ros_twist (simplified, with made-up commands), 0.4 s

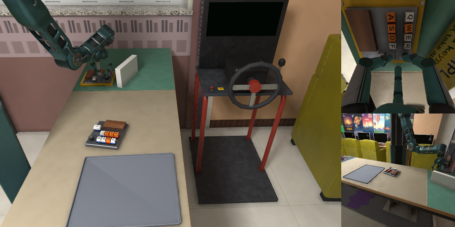R 419 264 861, 0 0 -100, 41 -91 0, 26, tips 0 -22 152, 18 10 152, -18 11 152. Base. Camera -61 -949 1495, 50 64 -58, 79 -62 1

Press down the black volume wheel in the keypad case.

twist: {linear: {x: 0.036, y: -0.025, z: -0.011}, angular: {x: 0.00, y: 0.01, z: 0.02}}
gripper: {position: 0.028}
thumb: {thumb_x: 0.000, thumb_y: 0.003, thumb_z: 0.001}
index: {index_x: -0.002, index_y: -0.002, index_z: 0.000}
middle: {middle_x: 0.004, middle_y: -0.001, middle_z: 0.000}
cmd_vel: {linear: {x: 0.000, y: 0.000}, angular: {z: 0.000}}
